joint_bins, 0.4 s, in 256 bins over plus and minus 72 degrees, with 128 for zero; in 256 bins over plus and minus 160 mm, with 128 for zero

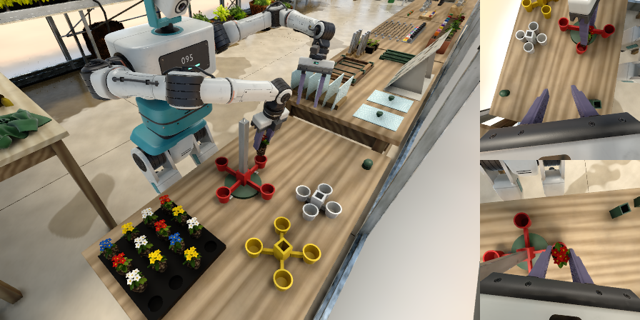R joints 100 -9 -110 70 -58 74 -95, 389 114 142, -23 6 -97, 26 97 0, 42. L joints 124 76 -120 103 -67 77 -46, 442 343 239, 11 -32 -94, -94 -34 0, 58. Torso joints 323. Base. Camera 787 -501 749, -46 56 -69, 77 64 0

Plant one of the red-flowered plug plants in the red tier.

127 128 127 128 127 127 128 80 128 128 128 128 128 128 128 115 128 128 128 128
